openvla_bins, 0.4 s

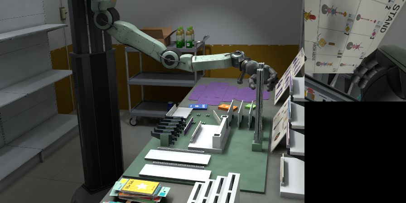R 484 -64 1696, -29 54 -79, 95 5 -31, 47, tips 20 23 149, 27 89 150, 6 89 150, -16 90 145. Base. Camera 705, -5 -95 -30

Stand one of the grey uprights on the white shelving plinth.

129 150 135 128 128 128 103 128 128 128 128 128 128 128 128 128 128 128 128 128 128 128
